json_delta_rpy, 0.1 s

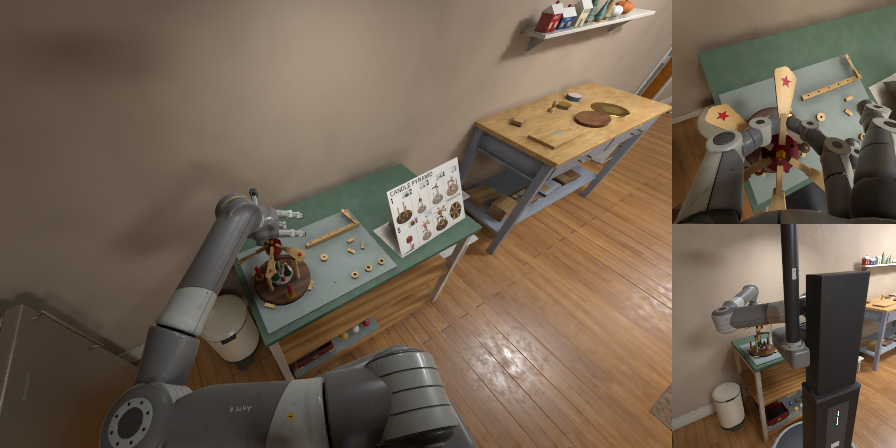R 659 119 273, 52 -24 -82, -26 -96 11, 5, tips 0 -16 176, 30 102 173, 0 12 178, -30 102 173. Base. Camera 15 129 954, 64 -24 -73, -35 -94 0

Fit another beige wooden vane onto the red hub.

{"arm": {"position": {"x": -0.1, "y": 0.2, "z": -1.9}, "grip": 0.00}}
